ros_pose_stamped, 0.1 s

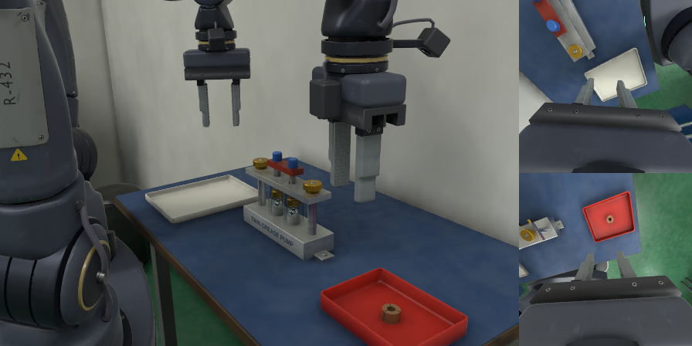R 388 -245 183, 0 0 -100, 0 -100 0, 42. L 347 141 180, 0 0 -100, -94 34 0, 42. Base. Camera 130 -674 367, 31 89 -33, 94 -34 -3
right_pose: {position: {x: 0.3884, y: -0.2447, z: 0.1829}, orientation: {x: -1.000, y: -0.001, z: -0.002, w: 0.001}}
right_gripper: {position: 0.0421}
left_pose: {position: {x: 0.3475, y: 0.1410, z: 0.1799}, orientation: {x: -0.574, y: 0.819, z: 0.000, w: 0.000}}
left_gripper: {position: 0.0422}
base: {forward: 0.0000, left: 0.0000, turn_left: 0.000}

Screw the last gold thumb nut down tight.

right_pose: {position: {x: 0.3887, y: -0.2450, z: 0.1827}, orientation: {x: -1.000, y: -0.001, z: -0.002, w: 0.001}}
left_pose: {position: {x: 0.3352, y: 0.1584, z: 0.1813}, orientation: {x: -0.749, y: 0.662, z: 0.000, w: 0.000}}
